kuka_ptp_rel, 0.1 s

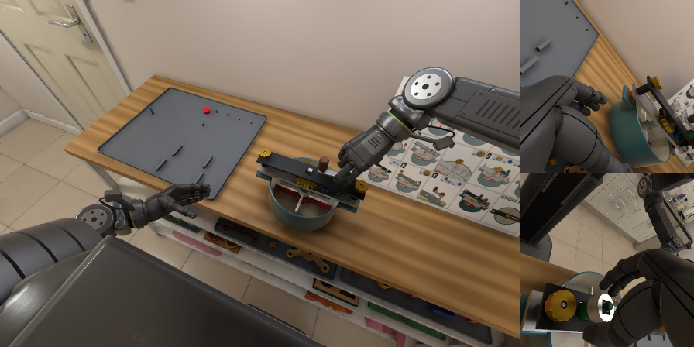R joints 95 26 -103 83 134 -76 -106, 467 -28 180, 9 16 -98, -88 48 0, 42, tips 12 12 105, 20 66 105, 6 67 105, -8 34 52, -18 34 47. L joints -44 13 36 128 104 -58 30, 299 265 126, 29 -96 -3, -89 -29 36, 81, tips 13 10 103, 18 -89 104, 3 -90 105, -11 -90 102, -24 -88 86. Torso joints 779. Base. Camera 119 31 589, 54 24 -81, 41 -91 0

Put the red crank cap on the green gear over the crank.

R: PTP_REL {A1 0.05, A2 -0.02, A3 0.05, A4 -0.04, A5 0.03, A6 -0.08, A7 0.04}
R: GRIP(42.5)
R: SET_ring({ring_x 0.0, ring_y -0.2, ring_z 1.2})
